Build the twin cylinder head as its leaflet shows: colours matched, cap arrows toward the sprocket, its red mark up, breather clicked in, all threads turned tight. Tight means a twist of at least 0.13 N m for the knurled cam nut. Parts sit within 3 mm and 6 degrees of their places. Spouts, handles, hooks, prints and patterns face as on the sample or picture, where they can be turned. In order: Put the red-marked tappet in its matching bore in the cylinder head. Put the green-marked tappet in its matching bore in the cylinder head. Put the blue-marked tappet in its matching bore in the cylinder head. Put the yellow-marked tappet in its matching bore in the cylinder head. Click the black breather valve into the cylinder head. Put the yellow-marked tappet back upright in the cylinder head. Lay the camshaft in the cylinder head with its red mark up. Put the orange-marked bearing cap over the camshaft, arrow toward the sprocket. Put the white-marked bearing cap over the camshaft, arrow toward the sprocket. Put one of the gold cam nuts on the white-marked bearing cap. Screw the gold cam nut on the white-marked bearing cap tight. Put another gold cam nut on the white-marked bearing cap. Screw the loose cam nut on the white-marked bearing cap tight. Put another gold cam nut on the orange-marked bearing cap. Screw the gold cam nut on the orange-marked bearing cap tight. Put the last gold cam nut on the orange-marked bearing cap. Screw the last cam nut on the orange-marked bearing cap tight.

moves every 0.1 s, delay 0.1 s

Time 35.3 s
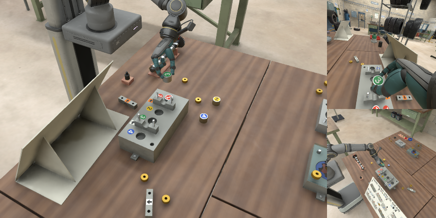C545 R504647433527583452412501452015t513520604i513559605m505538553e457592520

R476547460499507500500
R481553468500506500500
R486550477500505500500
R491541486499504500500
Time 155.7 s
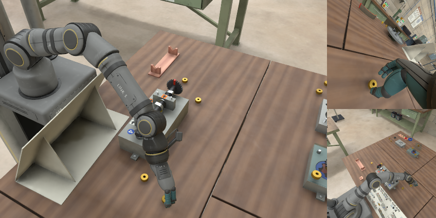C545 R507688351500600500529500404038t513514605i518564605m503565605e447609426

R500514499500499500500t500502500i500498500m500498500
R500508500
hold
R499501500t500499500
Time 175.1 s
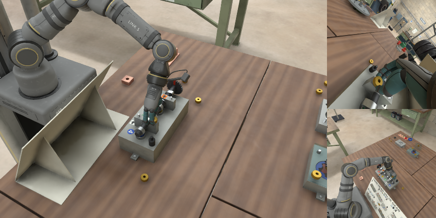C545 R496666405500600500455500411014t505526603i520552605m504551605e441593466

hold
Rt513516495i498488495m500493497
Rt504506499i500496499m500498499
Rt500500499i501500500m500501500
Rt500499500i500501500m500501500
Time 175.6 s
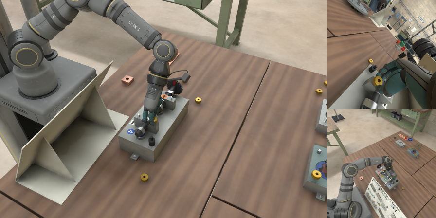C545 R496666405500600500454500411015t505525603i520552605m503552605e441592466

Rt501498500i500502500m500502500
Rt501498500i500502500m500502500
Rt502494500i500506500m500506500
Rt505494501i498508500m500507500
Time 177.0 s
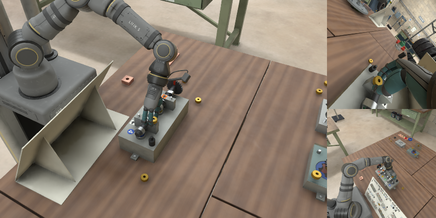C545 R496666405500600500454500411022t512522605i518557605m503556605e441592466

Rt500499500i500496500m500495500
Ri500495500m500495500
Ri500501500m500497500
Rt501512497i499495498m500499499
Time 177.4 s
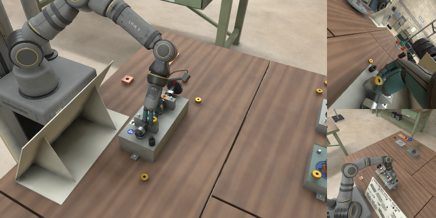C545 R496666405500600500454500411021t512520605i518555606m503552605e441592466

Rt502522493i499489496m500497497
Rt502521493m500496497
R500500499500510500500t502518494
R499499499500528500500
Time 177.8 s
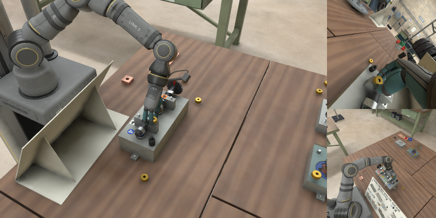C545 R496666405500600500452500412017t512524604i518555605m503552604e441593466

R499499499500545500500t502517495
R499500499500554500500t503519494i499488496m501495498
R499500499501547500500t506521493i499487496m501493498
R499500500501529500500t509523492i499486495m501492497
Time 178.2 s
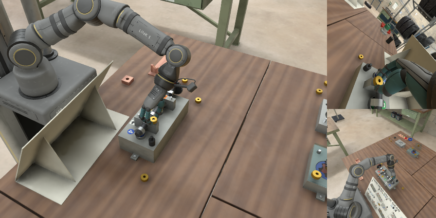C545 R496666405500600499411500454015t505525603i518553605m504553605e449604457

R499499500501513500500t511524491m500491497
Rt513524491
Rt514524491
hold
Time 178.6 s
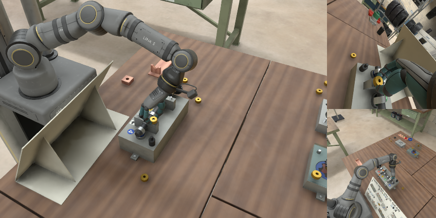C545 R496666405500600500409500459014t505526603i519553605m503552605e451606454

Rt508512497i499493498m500496499
Rt499500500i500499500m501500500
Rt500499500i500501500m500501500
Rt500499500i500502500m500502500
Rt501498500i500502500m500502500
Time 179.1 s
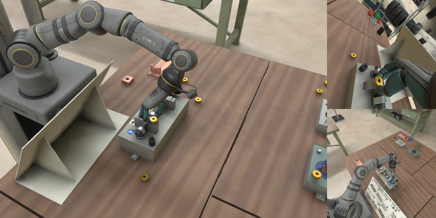C545 R496666405500600500409500460018t504524603i519555605m503554605e451606454

Rt501498500i500502500m500503500
Rt504494500i499506500m500506500
Rt505495501i499506500
Rt506496501i499504500m500504500
Ri499501500
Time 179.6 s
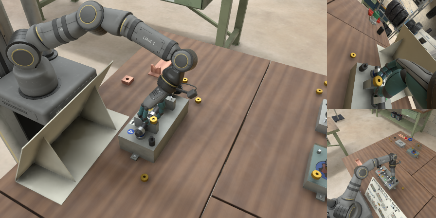C545 R496666405500600500408500460030t509518604i518561605m503560605e451606454

Rt503500500
hold
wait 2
R499493499t501496500i500503500m500504500
R499485498500499500500
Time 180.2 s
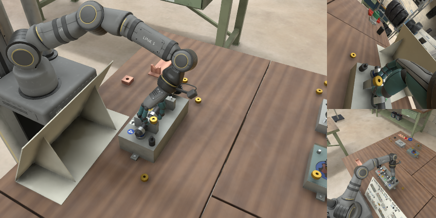C545 R496666405500600500408500460031t512518604i518561605m503561605e451605454

R498475490500493500500
R497470480500486500500
R495474470500480500500
R494482465500478500500
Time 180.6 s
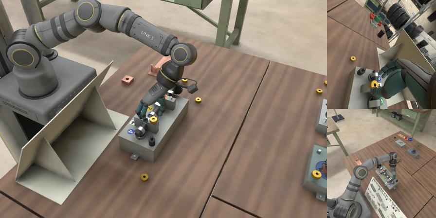C545 R495658401500600500413500451038t513514604i518564605m503565605e448601454

R494492463500478500500
R494499463500478500500
R494506465499478500500
R494511467499478500500
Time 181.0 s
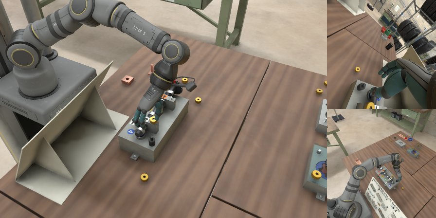C545 R494655389500600500429500430038t513514604i518564605m503565605e446596452

R495516470499478500500
R495520472500478500500
R496524475500477500500
R496527477500478500500
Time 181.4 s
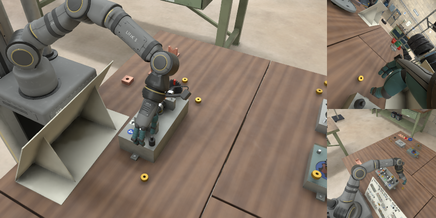C545 R492661379500600500449500414038t513514604i518564605m503565605e445594451

R497530480500478500500
R497532482500478499500
R498535485500478499500
R498537488500478499500
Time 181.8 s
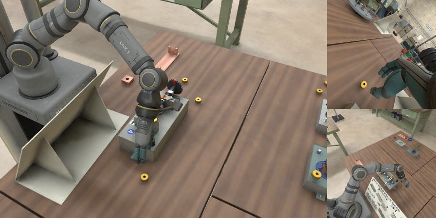C545 R491673371500600500477500403038t513514604i518564605m503565605e444594449

R498535491500481500500
R498529494500485500500
R499519497
R499508498500496499500
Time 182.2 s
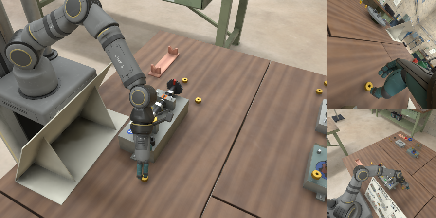C545 R491683369499600500495500400038t513514604i518564605m503565605e445596446

R500502499
hold
hold
R499507500
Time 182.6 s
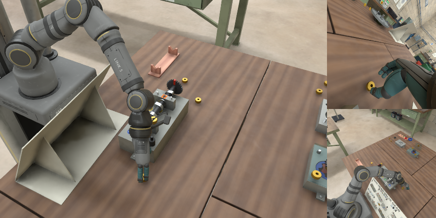C545 R491684369500600500497500400038t513514604i518564605m503565605e445596446

R497514500
R497521500
R498522500t500502500i500498500m500498500
R499519500t500505500m500499500
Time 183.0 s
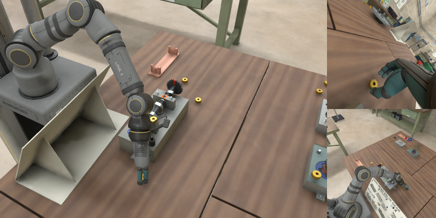C545 R490690369500600500497500400037t513514604i518564605m503564605e447599446

R500514500t500502500m500498500
R500508500t500503500i500498500
Rt500499500i500500501
Ri500501500
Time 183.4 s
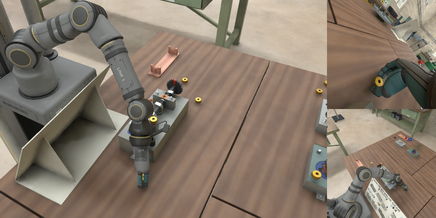C545 R490693369500600500497500400032t513517604i518562605m503563605e448601446

Rt500502500i500497500m500498500
Rt500504500i500494499m500495500
Ri500495500
Rt499504500i500495500m500495500
Rt499503500i500496500m500495500
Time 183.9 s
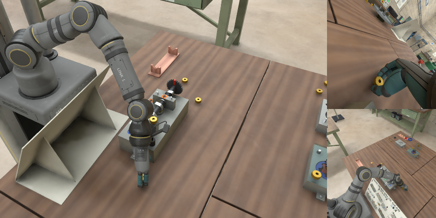C545 R490694369500600500497500400025t513520604i518557605m503558605e448601446

Rt500503500i500495500m500495500
Rt500499500i500499500m500495500
Rt501500500i500499500m500499500
Rt500505499i500497499
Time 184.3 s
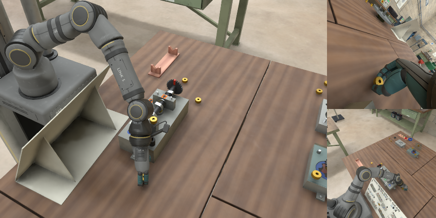C545 R490693369500600500497500400021t513520605i518554606m503553606e448601446

Rt501510498i500494498m500499499
Rt500507499i500496499m500499499
Rt500507499m500498499
Ri499496499
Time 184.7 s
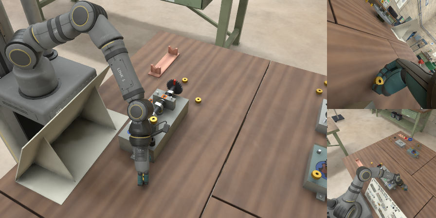C545 R490694369500600500497500400019t513522604i518554605m503554605e448601446

Rt500508498i499494498m500497499
hold
Rt500508498m501496499
R500498500t501509498
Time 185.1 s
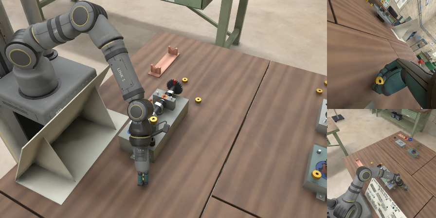C545 R490693369500600500497500400018t512523604i517553605m503554605e448601446

R500489500
R499477502i500494499
R499460506500499500500t500510498
R498446511
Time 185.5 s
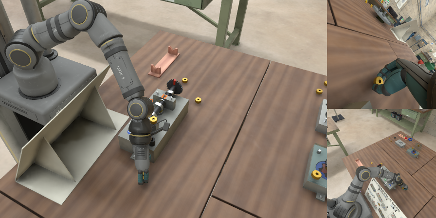C545 R490687370500600500497500400018t513523604i518553605m504554605e446597447

R497439518500498500500i500493498
R496439525t501511497
R495444534500498501500
R495449541500497501500
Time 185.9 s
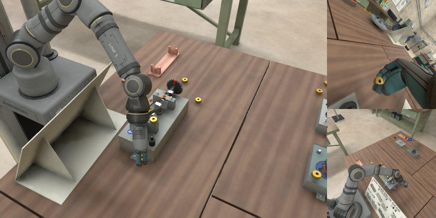C545 R489669376501600500499500400018t512523605i518553605m504554605e436584454

R494459550m500496498
R493470556500497500500
R492487561
R492501561500498501500
